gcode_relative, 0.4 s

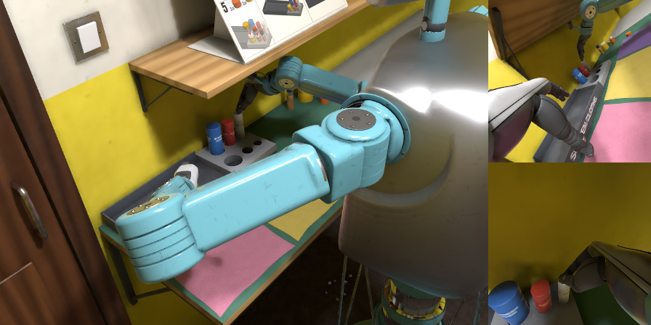R 630 -107 125, 38 46 -80, 78 -63 1, 0, tips 17 41 123, 17 49 125, 6 45 63. L 458 244 118, 27 -26 -93, -68 63 -37, 96, tips 15 12 123, 21 -106 124, 4 -106 125. Base. Camera -217 738 813, 57 -57 -60, -75 -66 -9

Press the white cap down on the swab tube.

T1 G91 G1 X-0.1 Y9.9 Z13.4
